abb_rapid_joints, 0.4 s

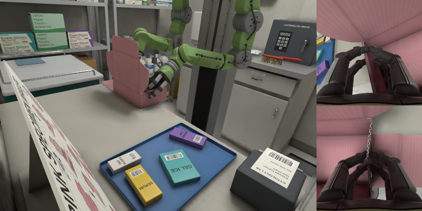R joints -13 -25 37 93 149 97 -108, 479 -109 905, 42 7 -91, 5 -100 -5, 0, tips 19 -7 146, 18 6 144, -18 7 145, -18 -5 145. L joints -25 -23 10 113 136 61 -100, 502 105 944, 82 3 -57, -24 -89 -39, 0, tips 18 5 144, 18 -6 141, -18 -7 146, -18 19 145. Torso joints 807. Base. Camera 968 709 1279, -59 -67 -46, -77 64 5
T_ROB_R: MoveAbsJ [-13.4,-24.7,37.0,93.4,148.9,96.8,-108.3], vmax, fine, tool0;
T_ROB_R: g_MoveTo 0.0;
T_ROB_R: Set_thumb [19.1,-6.5,145.6];
T_ROB_R: Set_index [18.4,5.6,144.2];
T_ROB_R: Set_middle [-18.4,6.8,145.0];
T_ROB_R: Set_ring [-18.4,-5.4,145.3];
T_ROB_L: MoveAbsJ [-24.7,-22.7,9.9,113.3,135.6,60.8,-100.2], vmax, fine, tool0;
T_ROB_L: g_MoveTo 0.0;
T_ROB_L: Set_thumb [18.4,5.1,143.9];
T_ROB_L: Set_index [18.4,-5.8,140.9];
T_ROB_L: Set_middle [-18.4,-7.1,145.7];
T_ROB_L: Set_ring [-18.4,18.9,144.6];
Set_torso [806.6];
Set_base [0.0,0.0,0.0];

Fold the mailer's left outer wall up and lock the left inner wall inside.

T_ROB_R: MoveAbsJ [-13.3,-23.9,35.7,91.7,149.7,95.5,-107.7], vmax, fine, tool0;
T_ROB_R: Set_thumb [18.3,16.5,131.8];
T_ROB_R: Set_index [18.4,-26.4,124.3];
T_ROB_R: Set_middle [-18.4,-26.0,124.4];
T_ROB_R: Set_ring [-18.4,27.5,123.6];
T_ROB_L: MoveAbsJ [-24.4,-22.5,10.3,113.2,136.2,62.1,-101.4], vmax, fine, tool0;
T_ROB_L: Set_thumb [18.4,4.0,142.7];
T_ROB_L: Set_index [18.4,-6.5,142.6];
T_ROB_L: Set_middle [-18.4,2.3,141.2];
T_ROB_L: Set_ring [-18.4,14.8,143.3];
Set_torso [805.7];
Set_base [0.0,0.1,0.0];
